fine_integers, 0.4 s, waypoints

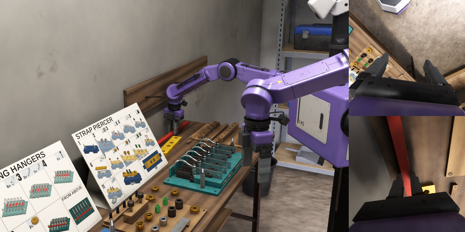R 478 -694 16, 6 -6 -100, -76 65 -8, 22. L 480 283 261, 0 0 -100, 0 100 0, 94. Base. Camera 926 1198 759, -22 -92 -32, -97 24 -2
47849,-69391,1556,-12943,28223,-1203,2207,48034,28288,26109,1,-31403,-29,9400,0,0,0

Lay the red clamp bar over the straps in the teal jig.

43919,-65743,9706,-12931,28184,-1313,1229,47917,28459,26126,1,-31418,-2,9400,32,2,1
